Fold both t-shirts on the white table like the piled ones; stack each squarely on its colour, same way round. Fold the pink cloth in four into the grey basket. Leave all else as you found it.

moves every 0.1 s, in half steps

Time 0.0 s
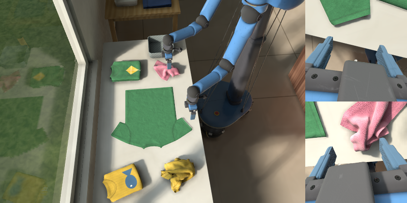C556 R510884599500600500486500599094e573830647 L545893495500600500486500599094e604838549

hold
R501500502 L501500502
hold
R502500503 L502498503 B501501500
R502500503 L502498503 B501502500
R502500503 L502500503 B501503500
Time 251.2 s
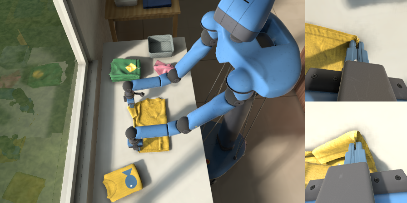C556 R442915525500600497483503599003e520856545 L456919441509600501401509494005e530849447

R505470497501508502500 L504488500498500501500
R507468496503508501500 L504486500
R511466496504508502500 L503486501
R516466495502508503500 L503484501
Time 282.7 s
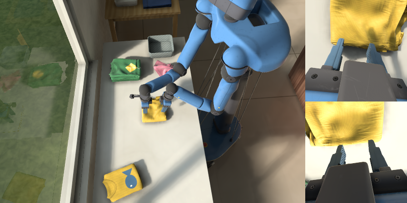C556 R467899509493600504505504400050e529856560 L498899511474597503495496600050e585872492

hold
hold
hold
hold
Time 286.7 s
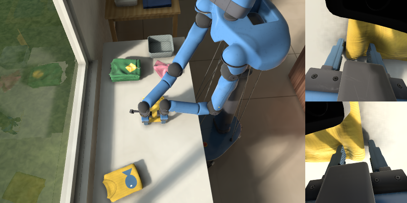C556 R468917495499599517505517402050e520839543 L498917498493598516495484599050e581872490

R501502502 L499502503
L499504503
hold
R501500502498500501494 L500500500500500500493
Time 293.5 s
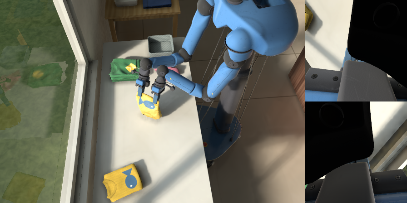C556 R461868516476589462453455424008e539842578 L486868500476589462548545575008e570845498

R492472521489530509500 L475474496487530510500
R491474519489530509500 L473474497489530509500
R491476519489530509500 L471474498491530508500
R492476518491528508500 L470474497492530510500
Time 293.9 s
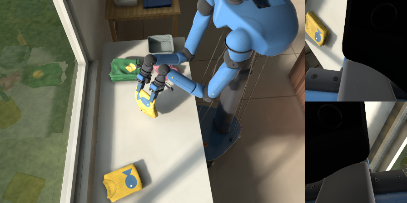C556 R459862520461584462441446441008e544844582 L479862499462584462560554559008e571845498

R491476517493528509500 L469476499492528510500
R490478515495528508500 L469478499493528509500
R490482515495528508500 L469482499495528508500
R492484514497528506500 L469484499496526505500
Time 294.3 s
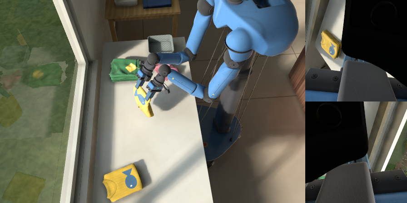C556 R457857524449580467433440456008e547845583 L473858499449580468567560543008e571845497

R492484514496526505500 L470484501498524504500
R493486511498524504500 L470486501498524504500
R493488511498522504500 L472488503499524505500
R493488511499522503500 L473488502500522504500
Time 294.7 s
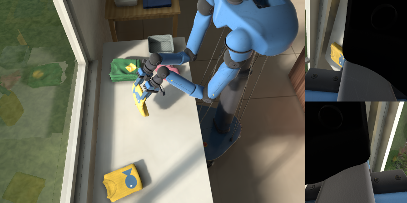C556 R455854527442578476428437470008e548845582 L466855499442578476572563529008e570845496

R494490510499520503500 L476488503499520503500
R495490508499518503500 L478490502498518501500
R494492506499518503500 L480492502498516501500
R496494505498514501500 L485494502499512503500
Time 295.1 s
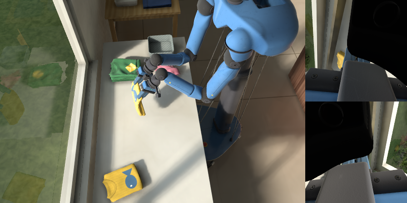C556 R454852528437576484426435481008e547844580 L461853500438577484574564519008e567844495

hold
R501498502500502500500 L498498501500502500500
hold
R500500500
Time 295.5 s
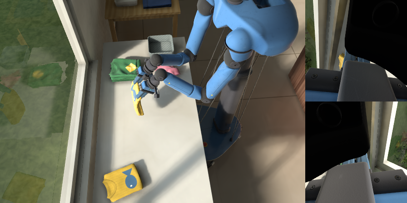C556 R453852529437576486426435483008e547844580 L460852500437577486575564517008e566844495

hold
hold
hold
hold
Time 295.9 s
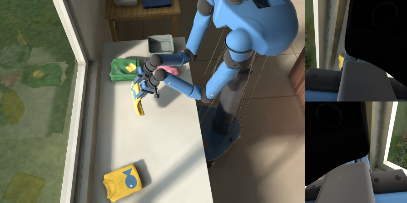C556 R453852529437576486425435483008e547844580 L460852500437577486575564517008e566844495

hold
hold
hold
hold
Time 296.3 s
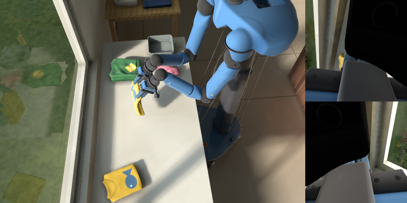C556 R453852529437576486426435483008e547844580 L460852500437577486575564517008e566844495

hold
hold
hold
hold
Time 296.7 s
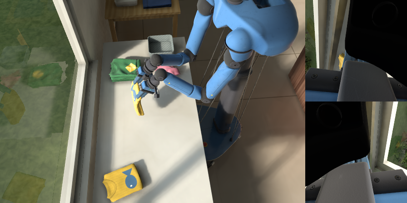C556 R453852529437576486426435483008e547844580 L460852500437577486575564517008e566844495

hold
hold
hold
hold
B501504501
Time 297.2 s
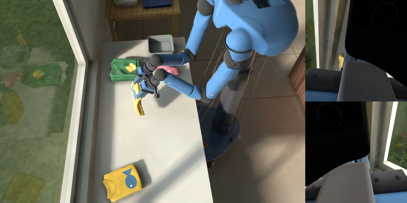C556 R453852529437576486426436483008e547844580 L460852500437577486575564517008e566844495

B503511503
B506520505
B509529508
B512538510
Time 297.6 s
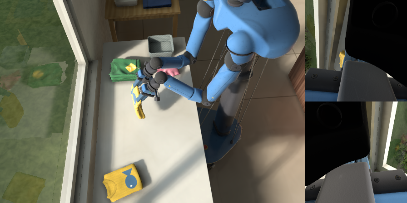C556 R453852520437576484426435482008e546844571 L460852491437576485574564518008e567844487

B514546512
B516553513
B517557515
B518560516
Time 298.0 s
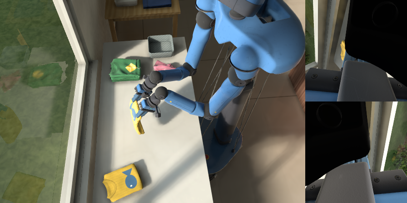C556 R453852489438576482427436479008e543844545 L461852461438577483574564521008e568844462

B519563517
B520565517
B519564517
B518562516
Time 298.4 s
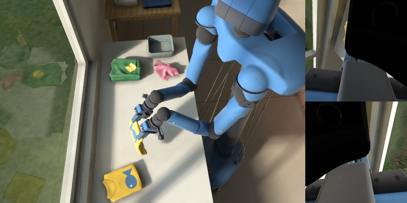C556 R454852452439576479428436475008e542844513 L464852424439577480572564525008e570844431

B518559515
B517555514
B515549513
B513542512
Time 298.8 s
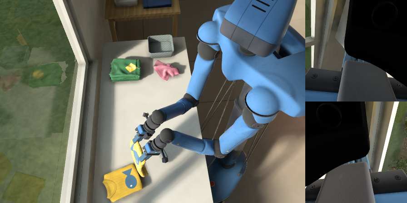C556 R457852420440577477429436472008e542844485 L468852392440577477571564528008e574844404

R500498504 B510534510
B508526507
B505517504
B503508502
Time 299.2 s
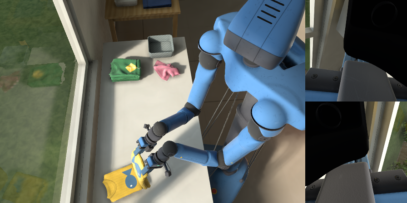C556 R459852403440577476430436470008e542844471 L471852376441577476571564530008e576844391

hold
hold
hold
hold
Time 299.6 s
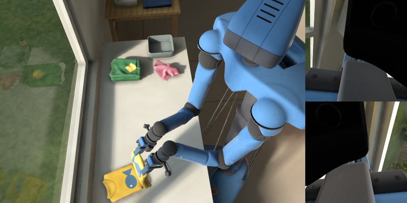C556 R459852404441576475429436471008e542844471 L470852377441577475571564530008e576844391

hold
B500500500
hold
hold
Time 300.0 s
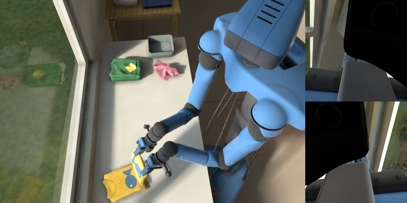C556 R459852403440576475430436470008e542844471 L471852376441577476571564530008e576844391

hold
hold
hold
hold
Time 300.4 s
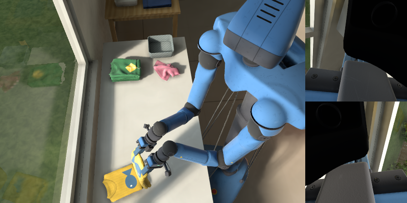C556 R459852404441576475430436470008e542844471 L471852377441577475571564530008e576844391

hold
hold
hold
R477500497 L477500497
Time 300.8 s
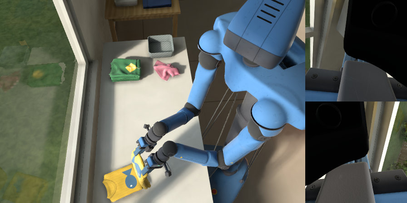C556 R459852404440576475430436470008e542844471 L471852377441577475571564530008e576844391

R455500491499500503500 L455500491499500503500
R443500490 L443500490
R440500489499502503500 L440500489499502503500
R437498488498502504500 L436500486498502504500
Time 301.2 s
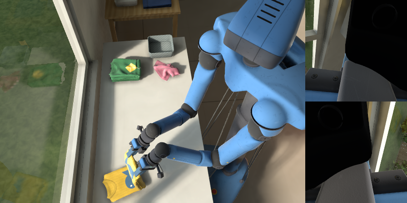C556 R448852402439576475430435471008e536841467 L459852374440576475570565529008e567841390

R436498486 L436500486
R436500486498500504500 L435498485498500504500
R435500485497500506500 L433498484497500506500
R432500482497502506500 L433500484497502506500
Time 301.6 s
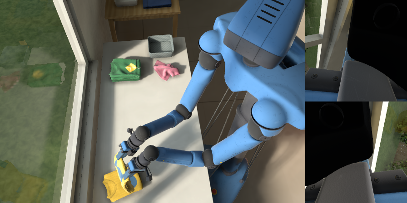C556 R433853398437573474432432472008e527837462 L444853371437574474568568528008e557836389

R431500481499502505500 L433502481499502505500
R432504480497500506500 L431504478499500505500
R431508478497500506500 L430506476497500506500
R431512473497500506500 L429512474496500509500
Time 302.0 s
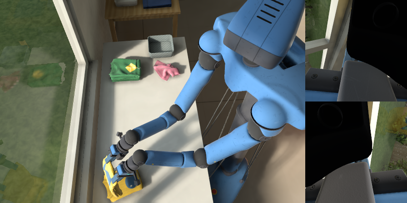C556 R418854394434571474435429473008e518831457 L429854366435571473566570527008e546829387

R432516471496500509500 L433518472496500509500
R438520474496500509500 L440520473496500509500
R447522478495500508500 L449522477496500509500
R459524482495500508500 L458526483498500508500
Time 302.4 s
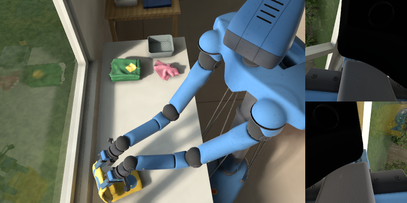C556 R404858388431566472438425475008e509822452 L415859360431566472561575525008e536820384

R469526486498500508500 L467526487497502506500
R475528489498500508500 L475528489497502506500
R479530492497500506500 L479530492497500506500
R488532495 L488530495
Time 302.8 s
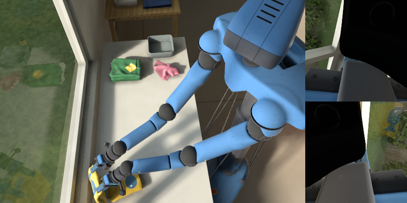C556 R398864385428563471442422476008e504816449 L409864358428563471558578524008e529812383

R497528499499500503500 L497528499
R501516502 L501518502
R503504501
hold
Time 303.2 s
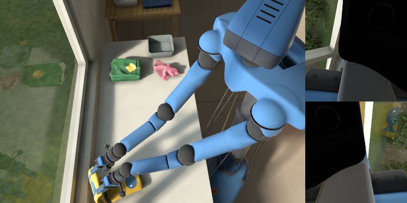C556 R397869385427562470443421476008e503815448 L408870358427562471557578523008e527809383

hold
hold
hold
hold
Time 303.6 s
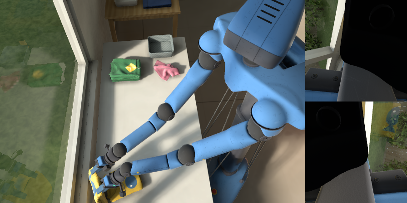C556 R397869385427562470443421476008e503815448 L408869358427562471557578524008e527809383

R501498502 L502498499499500503500
L502498499
R501498502
hold
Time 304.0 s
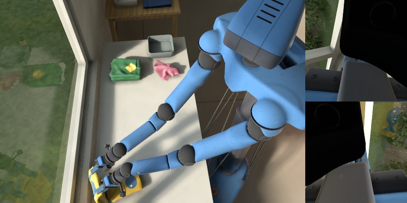C556 R397869385427562470443421476008e503815448 L408869357427561470557579523008e527809383

hold
hold
hold
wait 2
R510500506 L509500504
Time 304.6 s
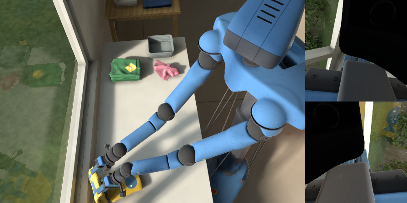C556 R397869385427562470443421476008e503815448 L408869357427561471557579523008e527809383

R519502509 L519502509
R526502513 L526502513
R529502513 L529502513
R531506514 L531504514
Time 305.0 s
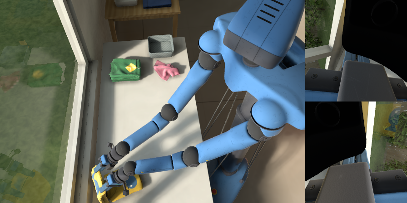C556 R402870387427562470443421476008e509822452 L413870360427562471557579524008e534818384

R531508514498502501500 L533508513
R533512513 L533512513
R536516514499500503500 L534514515498500501500
R537518515 L537516515
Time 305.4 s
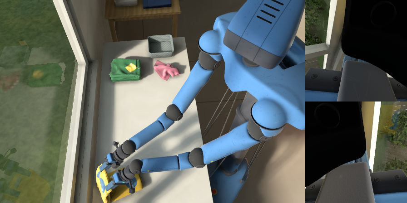C556 R410873390427561470443421477008e516829456 L421873363427561470557579523008e543826386

R537520515498500504500 L539520514499500503500
R537522515 L539524514498500504500
R537526515 L536526514
R536528514 L536528514
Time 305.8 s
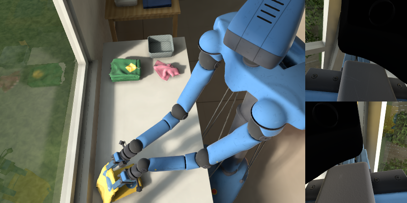C556 R418878394426560470444420478008e524835461 L429878366426560470556580522008e552833388

R536530514499500503500 L536530514
R534532515 L534532515499500503500
R533534513 L534532515
R533532513498500504500 L533532513
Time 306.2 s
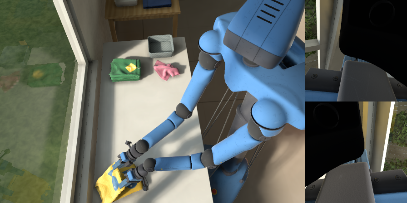C556 R424884397425559470445419478008e530839465 L436884369426559470555580522008e559838389

R531534514 L530534512499500503500
R528534512 L529534511498500504500
R527534510499500503500 L529536511
R528534512498500504500 L527534510498502504500
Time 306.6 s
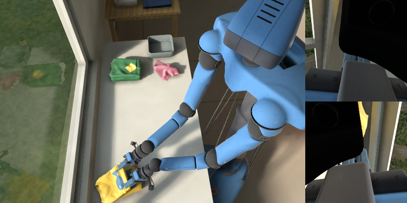C556 R432893400424557469447418478008e535842469 L443893372425558469554582522008e565840390

R527530510498500504500 L525532511
R525528511499502503500 L525528511498500504500
R522526510498502504500 L525526511
R522524510498500504500 L524522509499500503500
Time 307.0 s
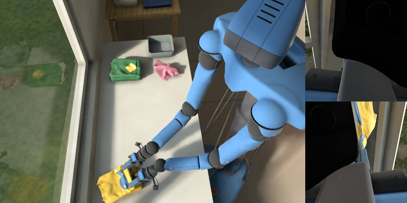C556 R437899402423555469448417480008e539844471 L448899374423556469552583520008e570842391

R521522508499500505500 L521520508499500505500
R520518507 L518518508
R518514508499500503500 L517516506499500503500
R509506504
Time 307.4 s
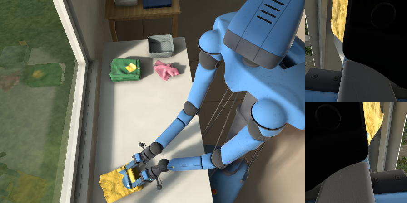C556 R442904403421553468451415480008e542845473 L453904376422554468550584520008e573843392

L503502501
hold
hold
hold
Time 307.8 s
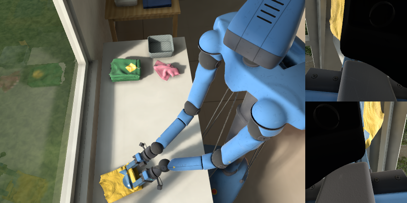C556 R442904403421553468451415480008e542845474 L453904376422554468550584520008e573843392

R504500502 L505498501498500501500
R508500505 L509500504
R510500506499500503500 L512502505499500503500
R513502506 L512500505
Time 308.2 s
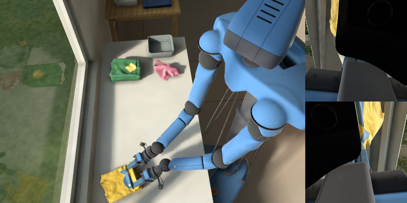C556 R443904404421553468451415480008e543845475 L454904377421553468549585520008e575844392

R515502505 L512500505
R515502505 L515502505498500501500
R513502506499500503500 L515502505
R512500505 L512502505499500503500
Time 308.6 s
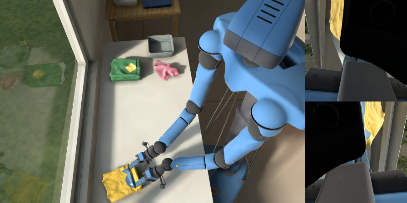C556 R446905405421552468452414480008e546846476 L457905378421552468548585519008e578845392

R509500504 L512502505
R508500505 L509502504
R506500503498500501500
R503500501
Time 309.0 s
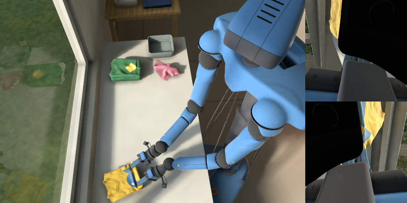C556 R448905406420551468452414481008e547846478 L459905379421551468548586519008e580845392

hold
hold
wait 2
L501498502
hold
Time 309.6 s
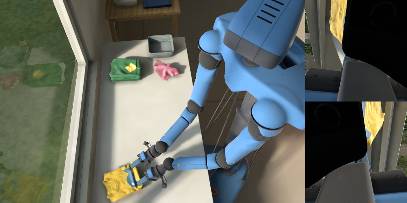C556 R448905406420551468452414481008e547846478 L459905379421551468548586519008e580845392

hold
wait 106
R497496499500500500510 L500494500500500500510
R495492499500500500515 L497490499500500500515
R495490499 L496492498
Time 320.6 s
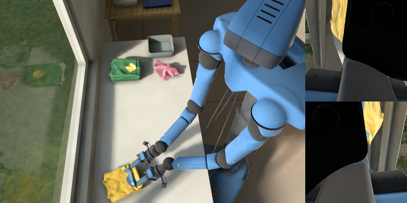C556 R447904406421551468452414481009e547846477 L459904379421552468548586520008e580845392

R497492499500500500516 L496494498498500501516
hold
R500498500
L500498500
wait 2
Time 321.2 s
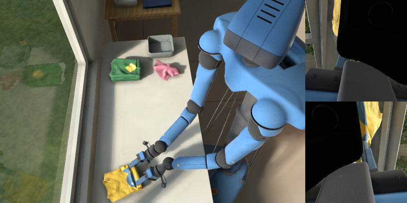C556 R447903406421551468452414481024e547846477 L458903378420551467547586519024e579845392

L503500501
R504498502 L504500502
R506498503 L506500503
R515500505 L512498505
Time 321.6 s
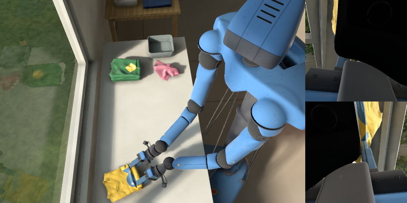C556 R448903406421552468452414481024e548846478 L459903379421551467547586519024e580845392

R520498507 L520498507
R525498511 L527498510
R528498512 L528498512
R530498512 L530498512
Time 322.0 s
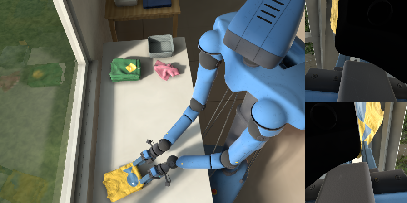C556 R453903408421551468452414481024e552847482 L465903381420551467547586519024e586846392

R530498512 L530498512
R528496512 L528498512
R525496511502500499500 L525494511501502497500
R524488509502498496500 L524488509502502496500
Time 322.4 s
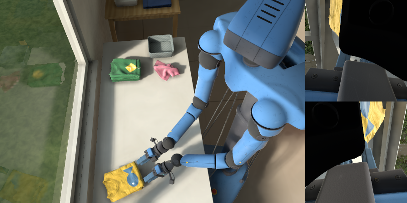C556 R460902411421552468452415480024e556848486 L471902384421552468549585519024e592847392

R523480507503500494504 L523480507503500494504
R521470508504500491500 L521470508504498491500
R521464508505500488506 L521464508505500488506
R521460508505500485500 L521460508505500485500
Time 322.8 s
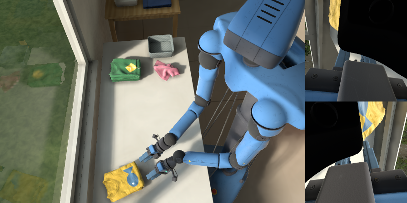C556 R464895413425559470445420477030e560848490 L476895385425559470555581522030e597848391

R520460507505500485500 L518460508507500484500
R512474505504500491500 L511474507
L504492502501500497500
R500498500 L500500500
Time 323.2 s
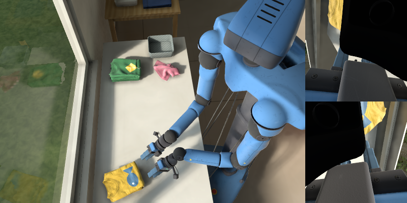C556 R467891414429564471441423476030e561848491 L478891387429564471560577524030e599848391

hold
hold
R500500500
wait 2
B500499500
B499496499
